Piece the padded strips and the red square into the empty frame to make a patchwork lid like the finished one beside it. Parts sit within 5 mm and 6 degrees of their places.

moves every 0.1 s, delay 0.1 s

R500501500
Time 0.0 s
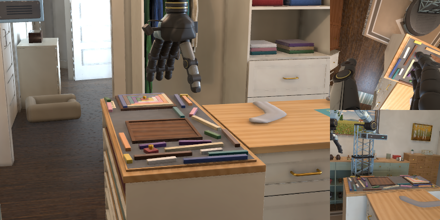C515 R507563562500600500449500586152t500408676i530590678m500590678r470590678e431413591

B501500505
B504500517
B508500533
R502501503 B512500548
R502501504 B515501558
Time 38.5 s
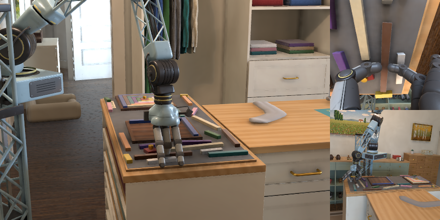C515 R499639621501600495522495403012t500480658i530618663m500516660r470617663e459474676

R501481504500497500500i500496503r500492505
R503481513500492500500i500496503r500494504
R506484525500486500500
R509487537500479500500i500498502r500497502
R512492547499473500500
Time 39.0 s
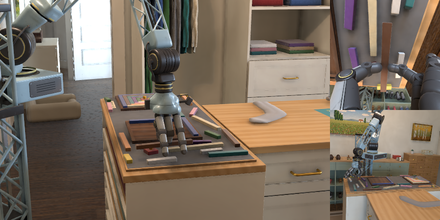C515 R500629628502600495536495407012t500481658i530611668m500516660r470608670e452467682

R513496555499468500500i500501499
R515499560500465500500i500502498e487492522
R515500560500465500500e489493520
R515501561500465500500e490494516
R515501561501465499500e491495513
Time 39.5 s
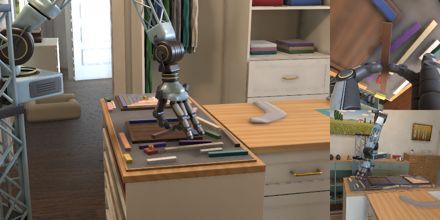C515 R508627657505600496582494443012t500481658i530608670m500516660r470606671e447464692

R515501560501465499500e493497512
R516501561501465499500
R515501555500468499500
R511501546501473500500
R508501533501481500500
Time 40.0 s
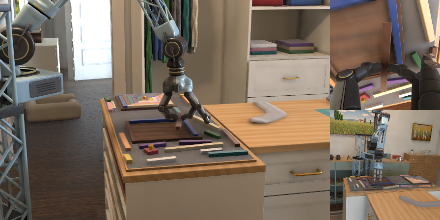C515 R516627688507600499600493502012t500481658i530608671m500516660r470606671e446465699

R505501519501489499500
R503501510501494499500
hold
hold
hold
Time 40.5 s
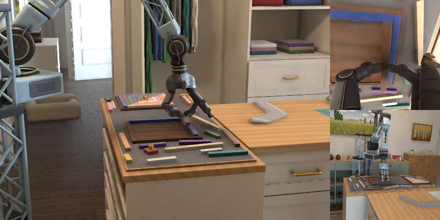C515 R517627696508600502598492518012t500481658i530608671m500516660r470606671e446465699

hold
hold
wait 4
R501507500
R502514501
R502518501
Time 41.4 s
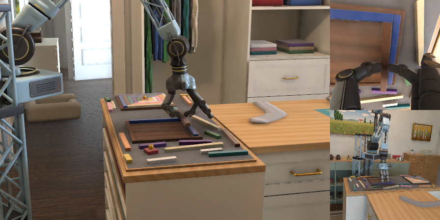C515 R518630696508600502598492517012t500481658i530608671m500516660r470606671e448467699

R501517501
R500514500499499500500
R500513501
R503509504500500500500
R504505506
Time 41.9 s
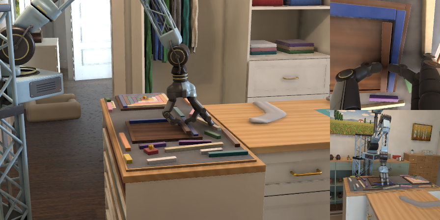C515 R518636696507600501598493518012t500481658i530607671m500516660r470606671e451470700

R504503505
R501504503
hold
hold
Rt500502499i500505497m500498499
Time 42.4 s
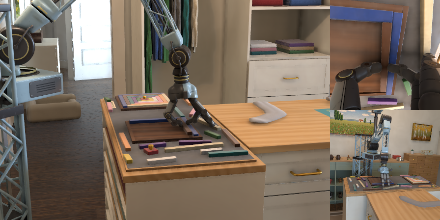C515 R519637698507600501598493517012t500481658i530607671m500516659r470606671e453472701

R500500500t500501500i500502499m500499500
R500495500t500499500i500499500m500501500
R501489499i500498501
R507484495t500498500m500501500
R516482490500500501500t500497500i500503498m500503500r500505497
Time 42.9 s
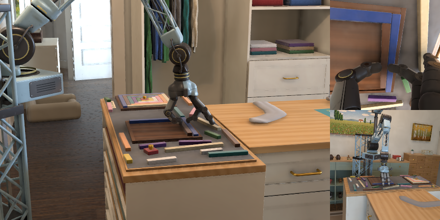C515 R520634698507600501598493518014t500480658i530607670m500517660r470606671e451471701

R527485483t500497500i500511492m500504500r500512492
R537489478500499502500i500514490r500515490
R545494473499499503500i500513490r500513490
R550497469499499503500i500508493r500508493
R553500468500499502500i500504496r500505496
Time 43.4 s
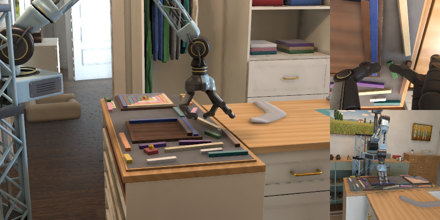C515 R537627687504600500598496519020t500477658i530621660m500521660r470621661e455473696

R552501468500499502500i500502498
R544502472r500502498
R535501479499500501500i500503497
R522500486i500505496
R513501492
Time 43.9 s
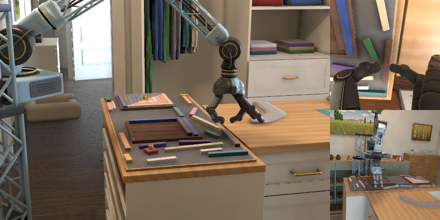C515 R560627673499600500598501520021t500477658i530620661m500521660r470624657e469489688

R505502497
R502500499
hold
hold
hold
R499511496500501500500
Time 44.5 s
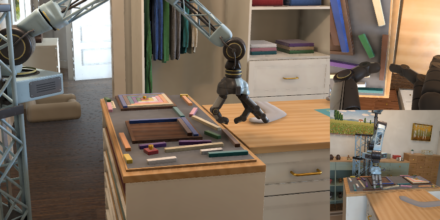C515 R562627672500600500598500520021t500477658i530623658m500521660r470625657e470491687

R499521492500502500500
R499527491500503500500
R499526492500503500500
R499520496
R499513499
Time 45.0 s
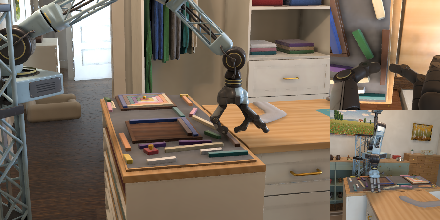C515 R562636668500600500599500516021t500477658i530623658m500521660r470625657e473496685

R500506500
hold
R500501500
hold
hold
hold
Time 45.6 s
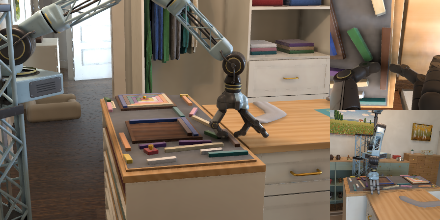C515 R562640668500600500599500516021t500477658i530623658m500521660r470625657e474498685

hold
R500500501
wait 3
Rt500504500i500501499m500497501
Rt500505500m500496501
Rt500505500m500495500
Rt500504500i500502498m500495500
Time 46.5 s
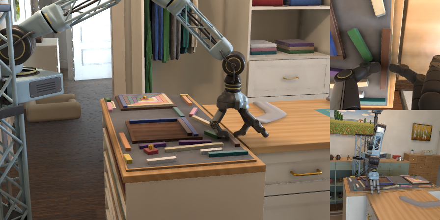C515 R562639668500600500599500516017t500479658i530623659m500519660r470625657e474498685

Rt500503500m500495500
Rt500499499i500502498m500498499r500499501
Rt500501498i500499501m500496497r500495504
Ri500496503r500493506
R499499500t500503498i500495504m500495498r500492506
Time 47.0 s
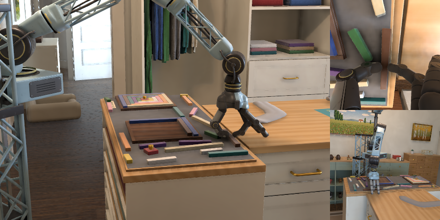C515 R562639668500600500599500516012t500480658i530621660m500516660r470622659e474498685

R499495500i500495504m500496499r500493506
R500490500i500493505r500492506
R500485500r500493505
R496482503500503500500r500492505
R488481508500508500500i500495503r500493504
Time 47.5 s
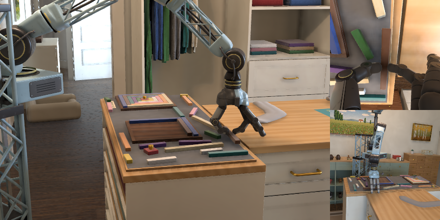C515 R562634668500600500599500515012t500480658i530612667m500516660r470611667e472494685

R476483515500515500500e481474519
R464488521500521500500i500495503e477471526
R455492529500527500500e473470532
R448496533500532501500
R443499536500535501500
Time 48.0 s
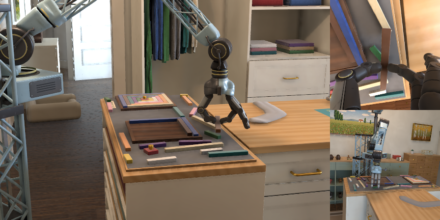C515 R548627677501600500599499485012t500480658i530607670m500516660r470606670e463483695

R442500536500536501500
R441500536500536501500
R442500536499536501500
R442501537499536501500
R442501537500536501500
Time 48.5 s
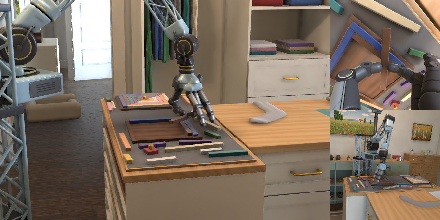C515 R515627697500600500564500424012t500480658i530607670m500516660r470606670e442469718

R447501533500532501500
R456501527500527501500
R469501520500520501500
R481502512500512501500
R490502506500506501500
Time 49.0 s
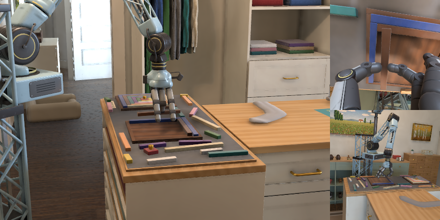C515 R492627712500600500520500402012t500480658i530607670m500516660r470606670e428464728

hold
hold
hold
R500501500
hold
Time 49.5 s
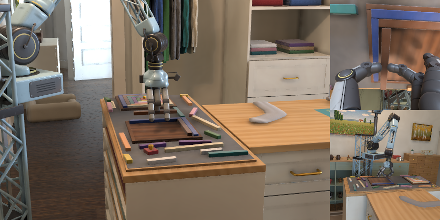C515 R490627713499600500517500401012t500480658i530607670m500516660r470606670e427464729

hold
R500507501
R499514503
R499517503
R500516502500499499500
R500515501
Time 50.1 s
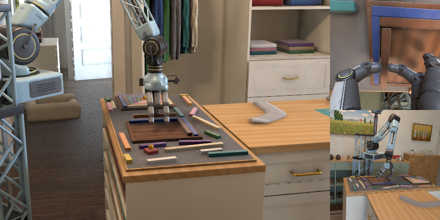C515 R490632714499600500517500402012t500480658i530607670m500516660r470606670e431467730

R500513500
R503509503
R504505506
R503503505
R501504502
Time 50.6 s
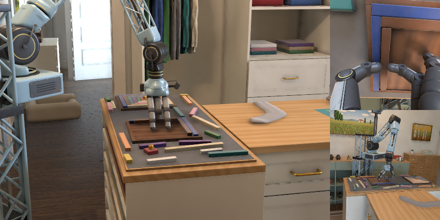C515 R491636716500600500518500402012t500480658i530607670m500516660r470606670e433470731

hold
hold
hold
R500501500t500502500i500499501m500496498
R500500500t500501500i500499500m500499499
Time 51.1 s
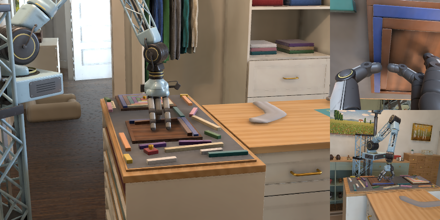C515 R491637716500600500518500402012t500481658i530606670m500516661r470606670e434470731

R500495500t500499500i500500499m500501500
R500489500i500501500
R503484505499495500500t500498499m500502500e483490506
R506482511499489500500t500496500i500508495m500505500r500508495e482491507
R510485518499481500500t500497500i500511492r500512492
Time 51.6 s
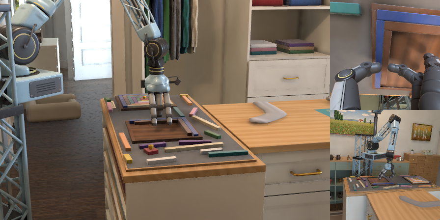C515 R492630718500600500525500403016t500479657i530608670m500518661r470606670e429467732

R513490523499474500500i500511492r500513491
R517495528498468499500i500511491r500511492
R519498534498464499500i500507494r500508494
R519500535499463499500i500505495r500506495
R519501534499463499500i500503497
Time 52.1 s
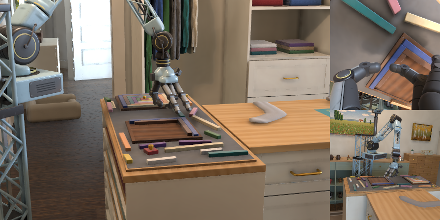C515 R500627731502600497569497428021t500477657i530622659m500521661r470622659e428467734

R520501534500463498500
R520501535500463498500
R520501534500463498500
R519501532500464498500
R516501528501469499500
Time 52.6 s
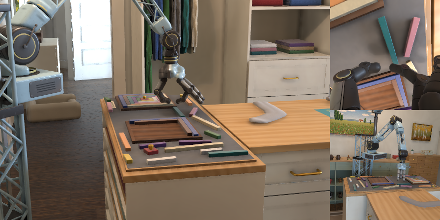C515 R511627751506600499600494495021t500477658i530624657m500521661r470624657e433472734

R512501522501476499500
R509501514501484499500
R505501509501491499500
R502501504501496499500
hold
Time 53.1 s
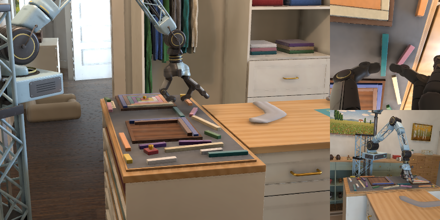C515 R515627758508600502597492522021t500477658i530624657m500521661r470624657e437473733

hold
hold
hold
R500511498500501500500
R501521496
R501527495500501501500
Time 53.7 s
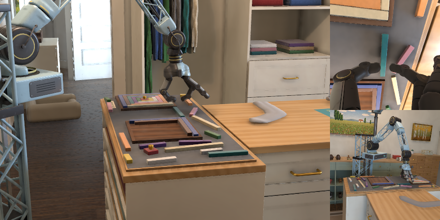C515 R515629758508600502597492521021t500477658i530624657m500521661r470624657e439476733

R501525496500501500500
R500520497500501500500
R500514499
hold
hold
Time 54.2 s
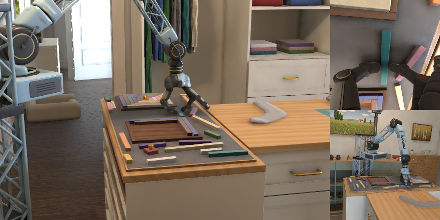C515 R516640756507600501598493520021t500477658i530624657m500521661r470624657e443481734

R500501500
hold
hold
hold
Rt500503500m500496499
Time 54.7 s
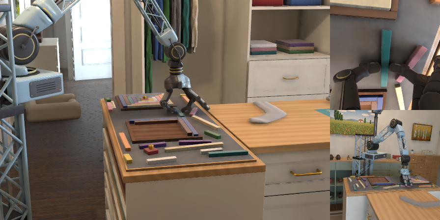C515 R516640756507600501598492520021t500477658i530624657m500521661r470624657e443481734

Rt500505500m500494499
hold
Rt500504500m500495500
Rt500499500m500499500
Rt500500499i500497503m500497498r500497503
R500499500i500495505r500494505
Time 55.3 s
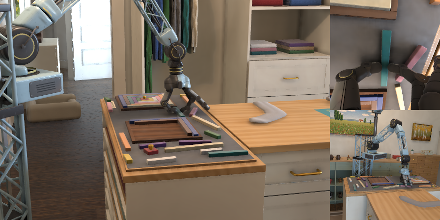C515 R516640756507600502598492520013t500480658i530624657m500517660r470624657e443481734

R500495500t500502499i500493506m500496498r500493506
R500490500i500492506r500492506
R500485500i500492506r500492506
R499482495t500503499i500492506r500492506
R499481487i500492505r500492505
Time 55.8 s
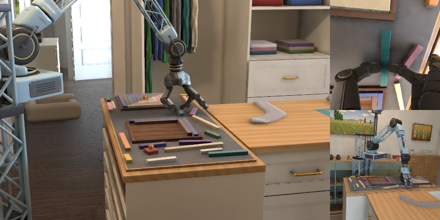C515 R516636756507600502598492520012t500480658i530615664m500515659r470615664e441478733

R498483475i500494504r500493505
R498488464500501501500i500496502r500495503
R497492453i500497502r500497502
R497496445499501502500
R497499440
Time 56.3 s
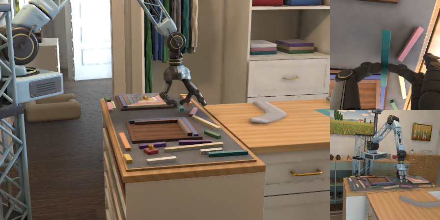C515 R515627742507600502598493519012t500480658i530607670m500516660r470606671e440470723

R497500439500501502500
R496501439
R496501439499501501500
R496501445499501502500
R497501455e501494478
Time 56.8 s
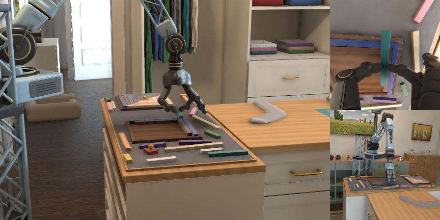C515 R513627707505600501598495518012t500480658i530605671m500516660r470606671e444464702

R498501467
R499501480
R499500489
R500501496
hold
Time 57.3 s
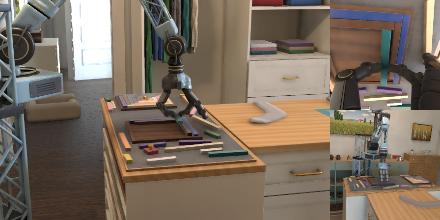C515 R512627694503600501598496518012t500480658i530605671m500516660r470606671e445464697

hold
hold
hold
R502507500
R504514500
R505518500
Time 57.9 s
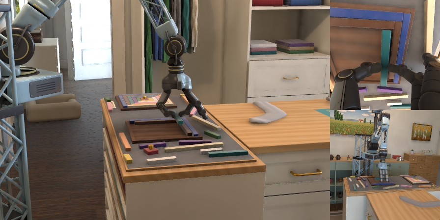C515 R512629694503600500598497517012t500480658i530605671m500516660r470606671e447465697

R504517500
R502515500
R500513500
R502509503
R504504506
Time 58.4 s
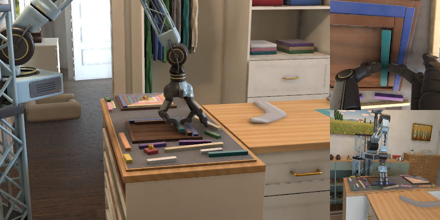C515 R514636694503600500598497517012t500480658i530605671m500516660r470606671e452470698

R503503505
R501504502
hold
hold
Rt500502499m500498500
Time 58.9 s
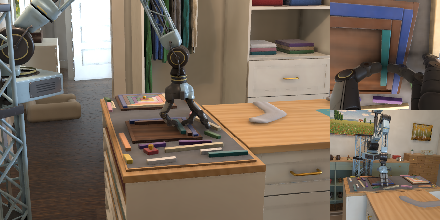C515 R515637696503600500598497518012t500480658i530605671m500515659r470606671e452471699

R500500500t500501500m500499500
R500495500t500499500m500501500
R501489498500501500500
R504484491500506500500t500498500m500501500
R509482483500511500500t500497500i500507495m500504500r500507496
